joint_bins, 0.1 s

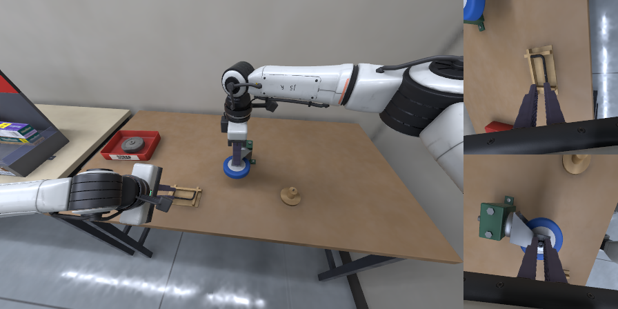R joints 99 10 -101 74 -79 83 -24, 508 -17 125, 0 0 -100, -100 5 0, 12. L joints 77 61 -95 140 -137 76 -13, 411 196 72, 49 -7 -87, -86 11 -50, 14. Torso joints 390. Base. Head 0 46. Camera 150 0 520, 69 0 -72, 0 -100 0

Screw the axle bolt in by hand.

129 128 126 128 130 127 170 14 128 128 128 128 128 128 128 27 128 128 128 128 128 128
